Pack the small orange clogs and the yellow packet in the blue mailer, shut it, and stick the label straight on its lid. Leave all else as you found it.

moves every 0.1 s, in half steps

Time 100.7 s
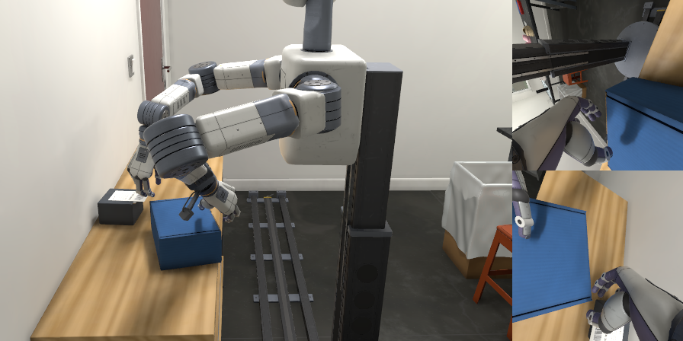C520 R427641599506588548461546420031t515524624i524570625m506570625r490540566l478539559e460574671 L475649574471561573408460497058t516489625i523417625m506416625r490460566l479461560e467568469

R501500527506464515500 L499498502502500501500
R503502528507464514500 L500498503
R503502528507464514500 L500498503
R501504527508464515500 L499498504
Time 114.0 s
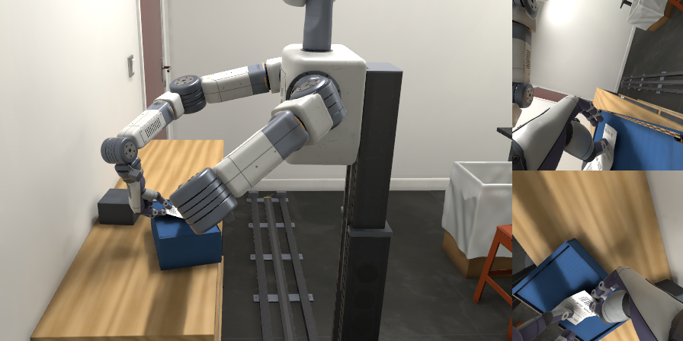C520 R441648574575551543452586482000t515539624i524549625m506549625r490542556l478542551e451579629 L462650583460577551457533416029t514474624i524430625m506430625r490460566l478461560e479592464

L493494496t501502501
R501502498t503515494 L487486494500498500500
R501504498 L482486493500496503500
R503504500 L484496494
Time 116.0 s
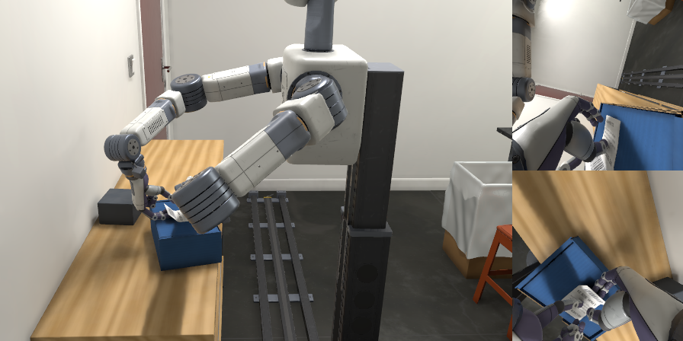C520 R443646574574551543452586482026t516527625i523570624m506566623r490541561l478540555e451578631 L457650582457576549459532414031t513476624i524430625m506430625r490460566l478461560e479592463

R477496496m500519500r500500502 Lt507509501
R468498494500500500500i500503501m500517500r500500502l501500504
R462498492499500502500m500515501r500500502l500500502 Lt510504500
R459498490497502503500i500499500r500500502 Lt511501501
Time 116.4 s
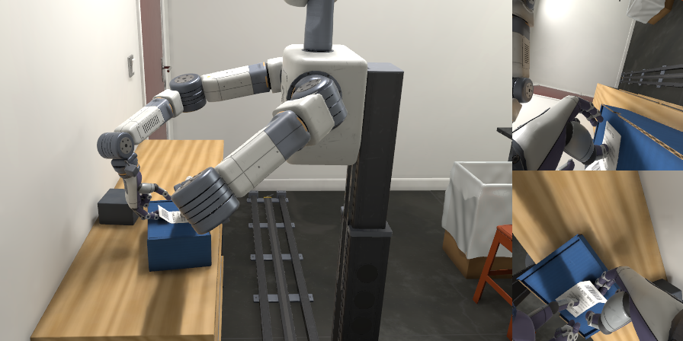C520 R438645573574551543452586481039t515521624i524576626m505574622r490540564l479539559e451577628 L457650582456576549459531414038t511483624i524430625m506430625r490460566l478461560e480592463

R459496490m501513502r500500502e499490473 Lt512499501
R455490489499502504500i500496499m501511503 L504506501t513497500
R446480487498502506500m501510503 L503498500t513496500
R445472485496502507500i499495499m501506502e503494471 L500490500t511497500
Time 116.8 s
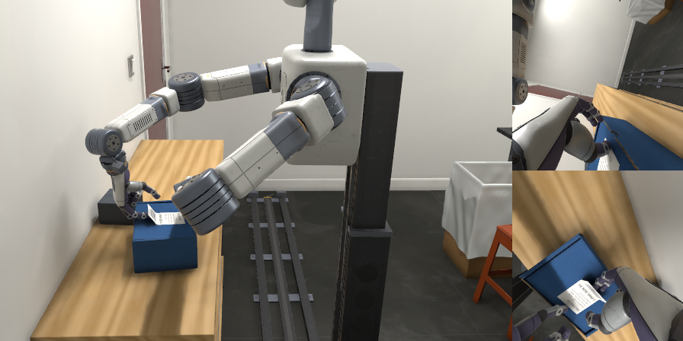C520 R429642571573554541449584481043t515521624i524574625m506585626r490540565l479539560e451575623 L457650581457576548459531414034t519479625i524430625m506430625r490460566l478461560e480592462

R449466486496502507500i499494499m501497501e503496474 L497480500t507497500
R468476492498500506500m500490500e503494484 L497480500t500498500
R487488497i499498500m500489499 L500488500t493498500
Ri499499500 L500496500t492499500
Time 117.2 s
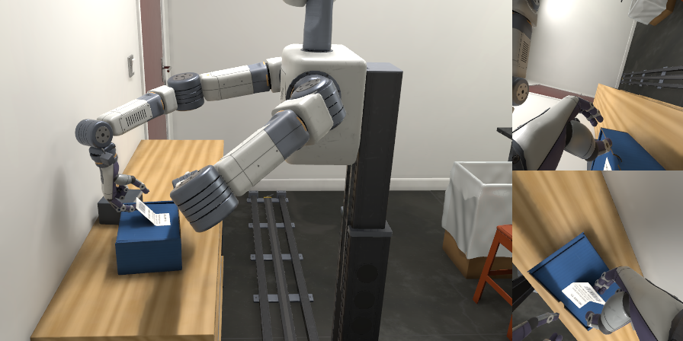C520 R424638569572557541446582480037t515521624i523571625m507575625r490540565l479539560e451574619 L456647581457576549459532414032t519477625i524430625m506430625r490460566l478461560e480590462

R500500500i499500500
Ri500501500
L501502498
Ri501501500 L505504491498498499500
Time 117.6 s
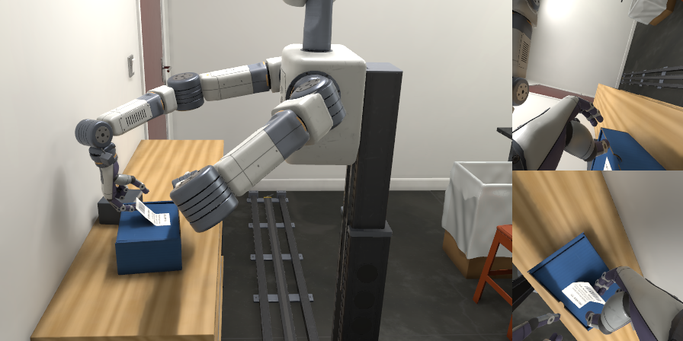C520 R423638569572557541447582480037t515521624i523572625m507573625r490540565l479539560e451574619 L456647581458576549459532414031t516477625i524430625m506430625r490460566l478461560e480590462

R500500500 L507508485
Ri500501500 L503518487497498500500
L497524495
Ri500501500 L496520499
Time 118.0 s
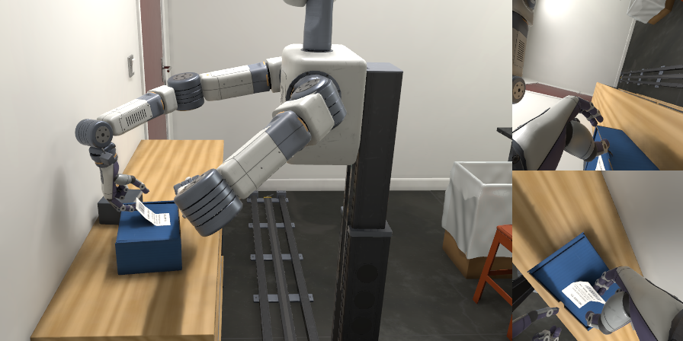C520 R423638569572557541446582480037t515521624i523573625m507573625r490540565l479539560e451574619 L456650579457577547461531413031t516477625i524430625m506430625r490460566l478461560e482591461

R500498500 L494506501
R501486496502496504500 L493492499
R502472491503492505500 L488482498500498500500
R503470490505492507500 L487482497
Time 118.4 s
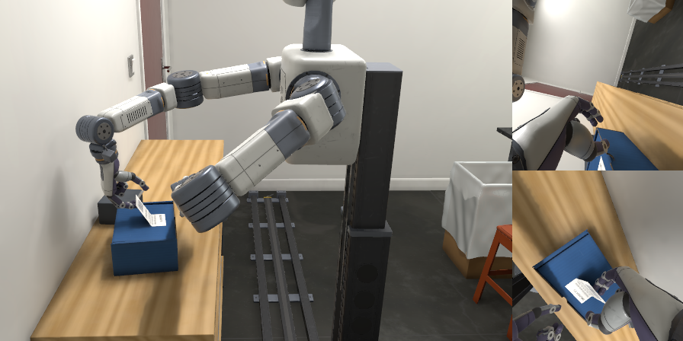C520 R424635568569558544445581479038t515521624i524574625m507573625r490540565l479539560e451572619 L455649579457577547461531413031t516477625i524430625m506430625r490460566l478461560e480590461

R502476491505494504500 L490492497498498499500
L486508499498498499500e491494505
Ri500498500 L486520499497498500500e491500508
Ri500497500 L490518500499498502500e495502506
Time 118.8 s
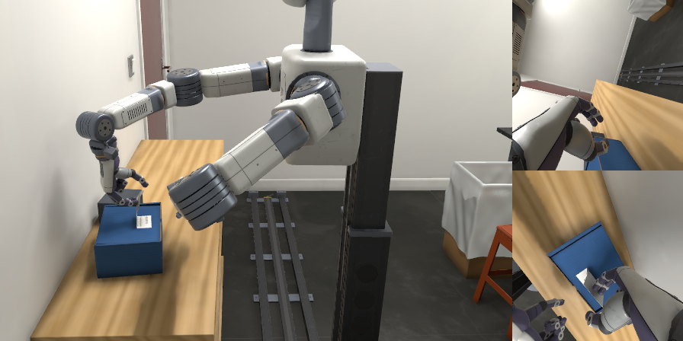C520 R424633568567558546444581480037t515521624i524574625m507573625r490540565l479539560e451571618 L452650578456578545462530412031t516477625i524430625m506430625r490460566l478461560e479589462

L493506499e499500502
L493492496e498492499
L485482496499498502500e495486496
R500500500 L483484496e496488499
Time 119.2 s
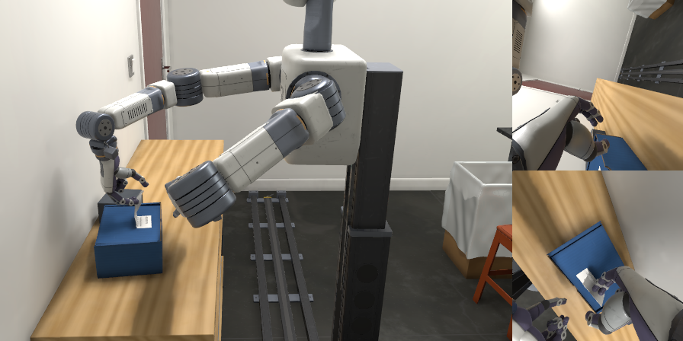C520 R424633567567558546444581480037t515521624i524572626m507573625r490540565l479539560e451571618 L450649578455577544463529412031t516477625i524430625m506430625r490460566l478461560e479588462

Ri500501500 L486494499500498500500e494490501
L486508499500496500500
L488518498
L493516499
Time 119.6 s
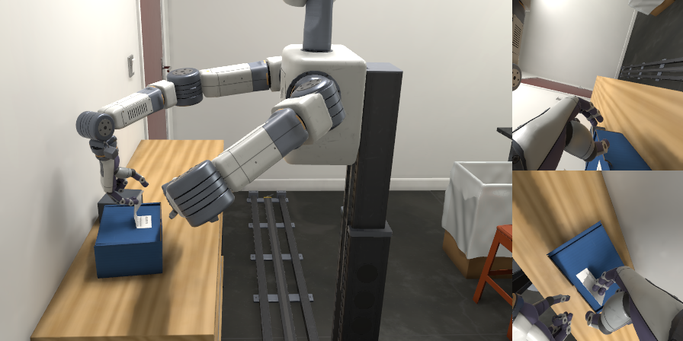C520 R424632568567558546444581480037t515521624i524573626m507573625r490540565l479539560e451571618 L447650577454578543465529411031t516477625i524430625m506430625r490460566l478461560e478588462

L496504499
L495486503503498500500e507506495
Rt500495500i500504500m500504500 L492470504504498501500t499505500i500494501m500495500e514512493
L489454507509498502500t499508500i500492501m500492500
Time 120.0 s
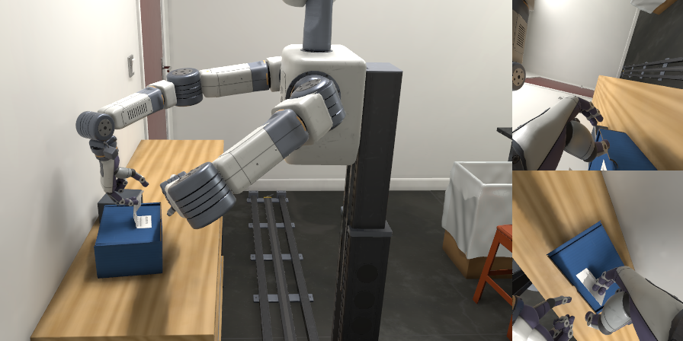C520 R424632568567558546445581480042t515519624i524575626m507575625r490540565l479539560e451571618 L446647578454577545465531411037t515479625i524427626m506427626r490460566l478461560e479588462

R500498500500498500500 L488446505509498505500i500493500
R501492498502496501500 L487442510509498508500
R501484496503496503500 L488440511511500509500e509502492
R502478494505494504500 L493442512511502509500e508504494
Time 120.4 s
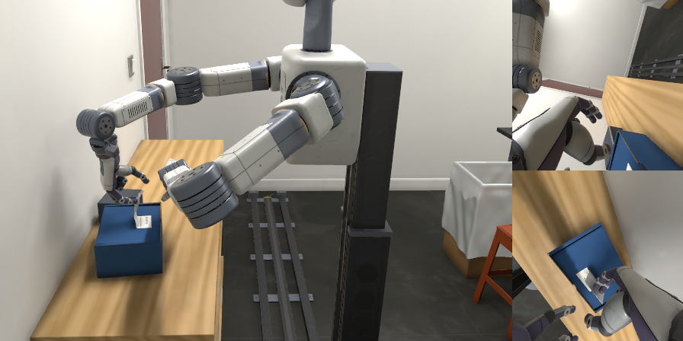C520 R424630567566558548444580479046t515516624i524577626m507577625r490540565l479539560e451570617 L443635580450571550464535414047t514484625i524422625m506422626r490460566l478461560e480588460

R502474494503494505500 L494446511508502509500
R502478494502494504500 L495456509506502508500
R501484498503496503500 L495468506505502507500
L499484504
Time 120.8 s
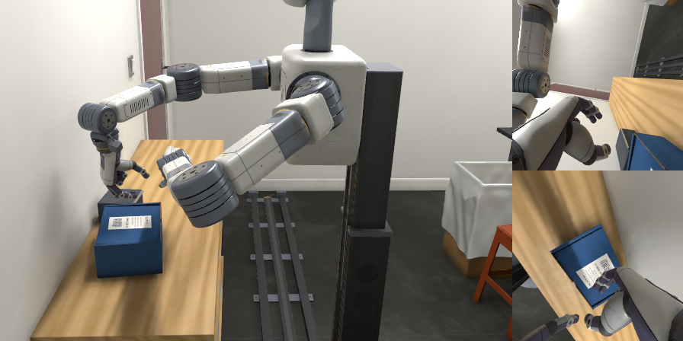C520 R424626567562559552443579479046t515516624i524577626m507577625r490540565l479539560e450567617 L442626582447566553461537416047t514484625i524422625m506422626r490460566l478461560e480587460

hold
hold
L500500500
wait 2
R497512497504502508500 L504500495503498500500
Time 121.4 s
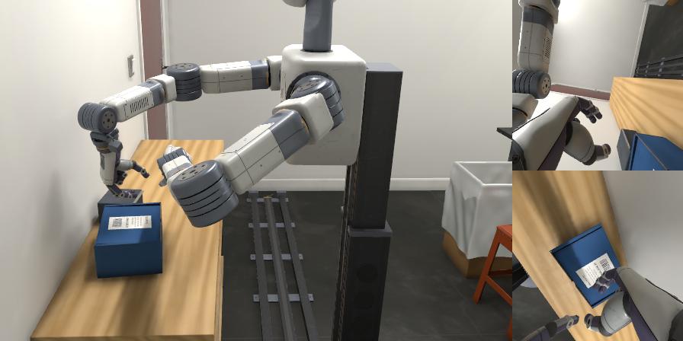C520 R424626567562558552443579479046t515516624i524577626m507577625r490540565l479539560e450567616 L442626582447566553461537416047t514484625i524422625m506422626r490460566l478461560e480586460

R494524498509506518500 L509500492
R494536498512508526500 L515502489504498501500
R493540499511508530500e502520501 L517500488506498502500e526514485
R493542499510506532500e503530503 L517502488507498501500e527518486
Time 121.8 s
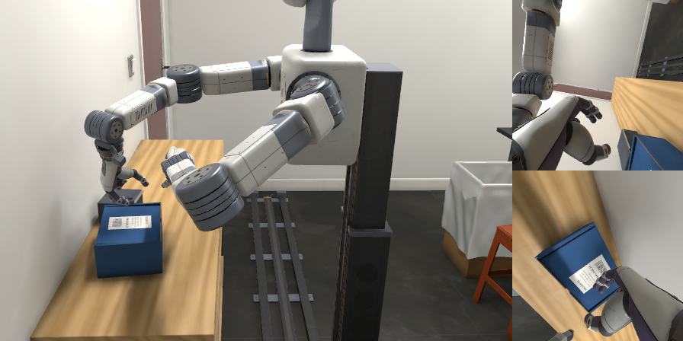C520 R422633566555564554430571488046t515516624i524577626m507577625r490540565l479539560e451569616 L445626580446564555462539416047t514484625i524422625m506422626r490460566l478461560e484588457

R493544499509506533500e505536504 L515502492e525520489
R493542499507506532500e505538504 Le512512495
R493540499504504529500e505538504
R494536501503502518500e506530502 L500500500
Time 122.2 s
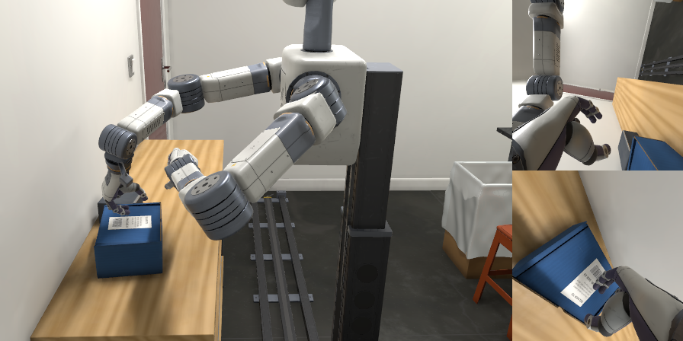C520 R420642566542572555416554494046t515516624i524577626m507577625r490540565l479539560e452576617 L447626579446563555463541417047t514484625i524422625m506422626r490460566l478461560e487590456

R496532505502500510500
R496528505
R496526505500500500500e506522499
R497518503
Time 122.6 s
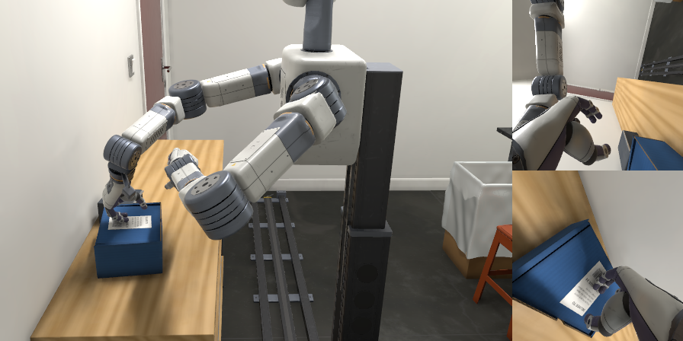C520 R419647567539573556414550495045t515516624i523576625m507577625r490540565l479539560e453580616 L447626579446563555463541417047t514484625i524422625m506422626r490460566l478461560e487590456

R500508503i500502500
R498496499i501504500
R493486496i501505501e501502493
R487486494i501505501
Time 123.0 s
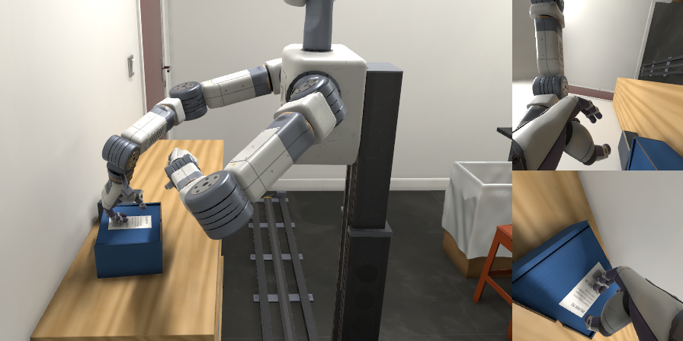C520 R418647567539573555414551494046t515516624i524577625m507577625r490540565l479539560e453581616 L447626579446563555463541417047t514484625i524422625m506422626r490460566l478461560e487590456

R485494496i500501500
R487508497i500499500
R487518500
R494516501
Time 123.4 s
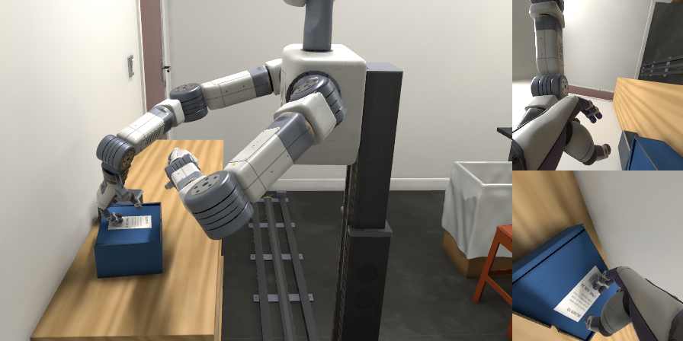C520 R416647566540573555414551495045t515516624i523576625m507577625r490540565l479539560e454581614 L447626579446563555463541417047t514484625i524422625m506422626r490460566l478461560e487590456

R497508500
R494496501500500500500i501505500
R488488498
R483486499i501506500
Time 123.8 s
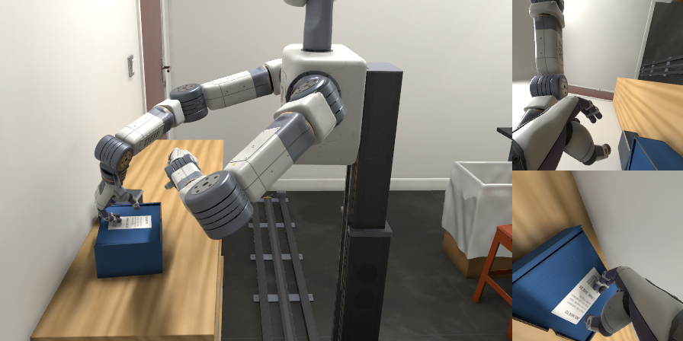C520 R414647566539573555414551494046t515516624i524577625m507577625r490540565l479539560e454581613 L447626579446563555463541417047t514484625i524422625m506422626r490460566l478461560e487590456

R480494499i500501500
R483508502499500502500
R487518503i500499500
R495516503
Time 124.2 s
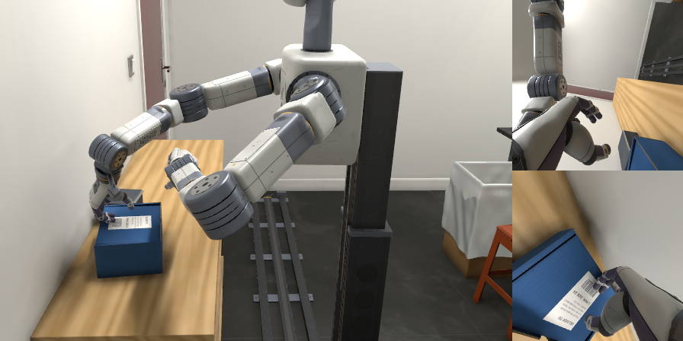C520 R411647566539574555414550494046t515516624i523576625m507577625r490540565l479539560e454581611 L447626579446563555463541417047t514484625i524422625m506422626r490460566l478461560e487590456

Ri500502501
hold
Ri501505501
Ri501506501
Ri502507501
Ri502508501
R502500501
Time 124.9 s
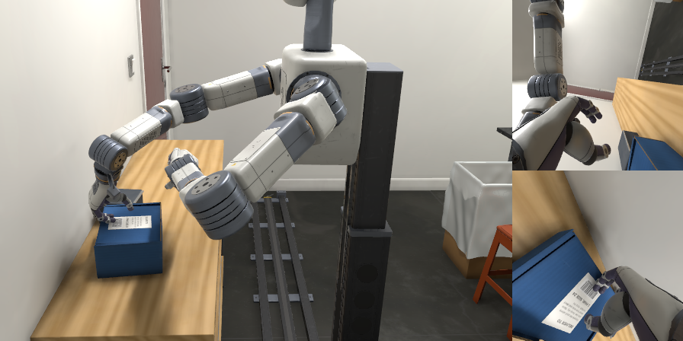C520 R410648566538574555413549494045t515516624i523574625m507577625r490540565l479539560e454581611 L447626579446563555463541417047t514484625i524422625m506422626r490460566l478461560e487590456

R504486498i502509501
R501468496501500498500i502509501
R498452493
R496440492502500501500i499497500
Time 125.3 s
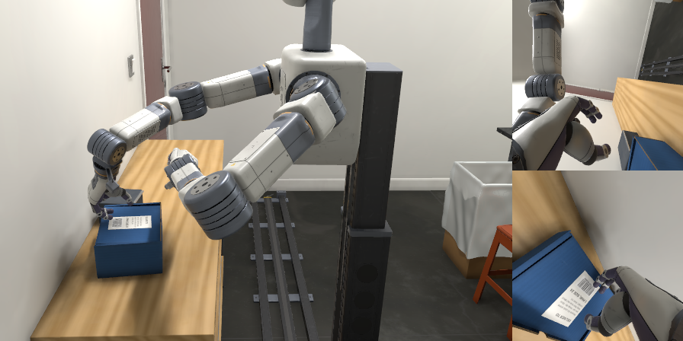C520 R410642565539574555414550494049t515516624i525583626m507577625r490540565l479539560e453579611 L447626579446563555463541417047t514484625i524422625m506422626r490460566l478461560e487590456

R494428492i499495499
R491432495502500504500
R491444495
R494466498e497474497
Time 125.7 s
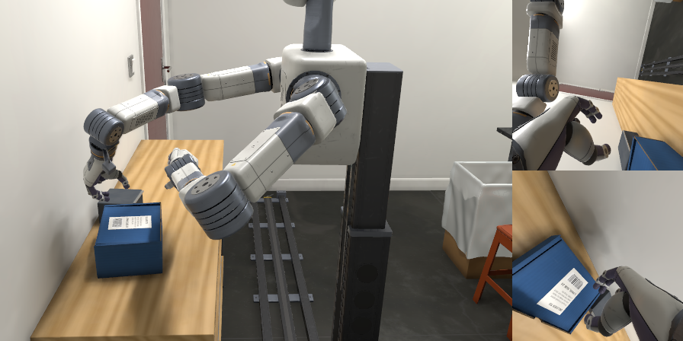C520 R409629564537574556412548495047t515516624i524578625m507577625r490540565l479539560e452572611 L447626579446563555463541417047t514484625i524422625m506422626r490460566l478461560e487590456

R497486500502500501500
hold
hold
R500500500
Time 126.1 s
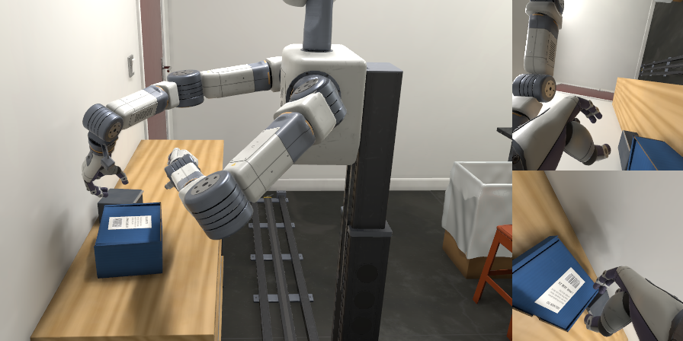C520 R409627564537574556412547495047t515516624i524578625m507577625r490540565l479539560e452570610 L447626579446563555463541417047t514484625i524422625m506422626r490460566l478461560e487590456

hold
hold
hold
hold
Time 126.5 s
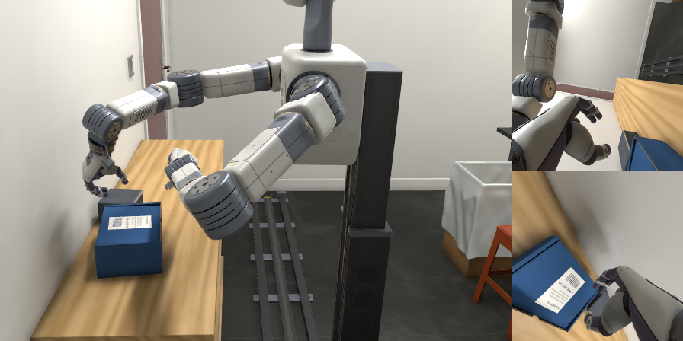C520 R409627564537574556412547495047t515516624i524578625m507577625r490540565l479539560e452570610 L447626579446563555463541417047t514484625i524422625m506422626r490460566l478461560e487590456

hold
hold
hold
hold
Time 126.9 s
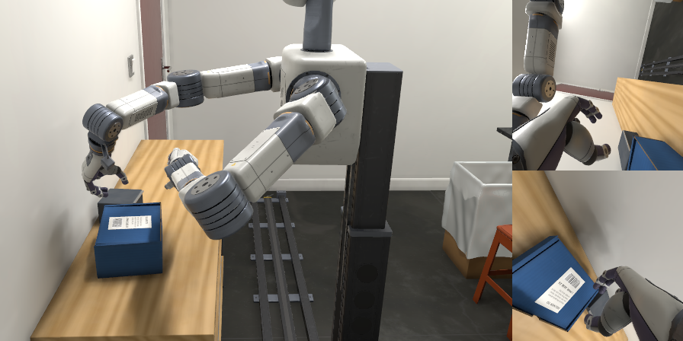C520 R409627564537574556412547495047t515516624i524578625m507577625r490540565l479539560e452570610 L447626579446563555463541417047t514484625i524422625m506422626r490460566l478461560e487590456

done
